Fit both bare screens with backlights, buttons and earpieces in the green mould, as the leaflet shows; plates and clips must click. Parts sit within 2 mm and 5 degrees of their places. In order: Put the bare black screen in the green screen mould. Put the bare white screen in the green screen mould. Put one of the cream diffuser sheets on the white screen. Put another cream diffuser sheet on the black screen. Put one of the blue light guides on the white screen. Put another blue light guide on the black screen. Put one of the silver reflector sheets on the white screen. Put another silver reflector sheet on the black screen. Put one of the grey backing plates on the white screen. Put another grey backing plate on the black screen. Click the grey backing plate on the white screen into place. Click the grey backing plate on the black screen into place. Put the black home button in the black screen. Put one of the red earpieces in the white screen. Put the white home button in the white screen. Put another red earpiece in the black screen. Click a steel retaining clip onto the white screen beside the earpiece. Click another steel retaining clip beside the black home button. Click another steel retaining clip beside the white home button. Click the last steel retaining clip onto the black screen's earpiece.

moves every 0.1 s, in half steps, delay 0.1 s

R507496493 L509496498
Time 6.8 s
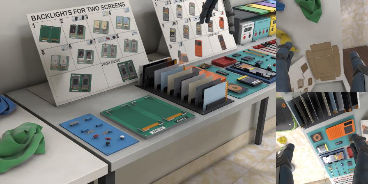C524 R574587589500600500456500590126t500425646i512574647m488574647e615501539 L403562437500600500545500410126t500575645i512426647m488426647e477479437

hold
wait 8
R506490495 L507490499
R506476495e500482500 L507476499e501488501
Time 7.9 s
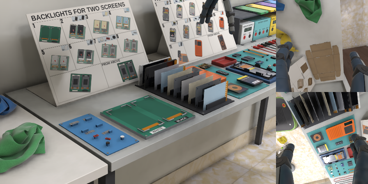C524 R574587589500600500456500590126t500425646i512574647m488574647e615500540 L403562437500600500545500410126t500575645i512426647m488426647e477479437

R506460495e500468500 L509460498e501468501
R507448493e500454500 L509448498e501456501
R509452492e500450500 L510452496e501466501
R509464492e500462500 L509464498e504482502
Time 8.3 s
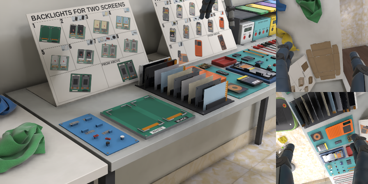C524 R574581589500600500456500590126t500425646i512574647m488574647e615494539 L403556437500600500544500410126t500575645i512426647m488426647e477471437

Re500478500 Le504500502
hold
hold
hold
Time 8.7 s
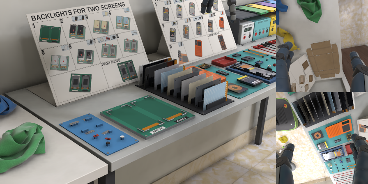C524 R574578589500600500456500590126t500425646i512574647m488574647e615492540 L403553437500600500545500410126t500575645i512426647m488426647e477470437

L509496498
R507496493
R509500492501496501500t500505500i500495500m500495500 L510502499500496503500
R510518488501478504500t500512500i500488500m500488500 L512528508500484508500
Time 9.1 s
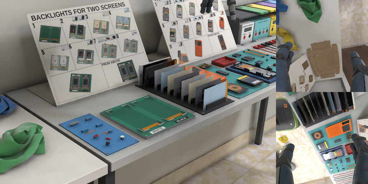C524 R574578589500600500455500589126t500426646i512572647m488572647e615492539 L403554437500600500545500411126t500575645i512426647m488426647e477470437

R515536484501458507500t500511500i500489500m500489500 L513558520499470514500e518588508
R516548479501442510500t500511499i500490499m500490499e507556472 L520588533499454520500e531618513
R515550481501436510500t500511499i500490499m500490499e510558466 L524606541499444525500e538628514
R513548482500434511500t500511500i500489500m500489500e510560466 L528608542500438530500e549626515
